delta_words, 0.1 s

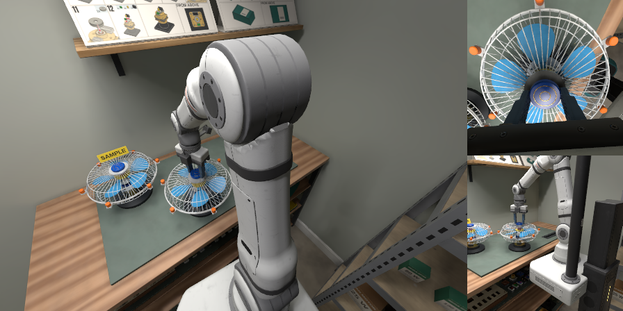R -142 501 461, 0 100 0, 87 0 -49, 47. Base. Camera 707, 0 67 74, 100 0 0

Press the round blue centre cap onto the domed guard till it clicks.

R down 9 tipaway 0 close 10 B500500500
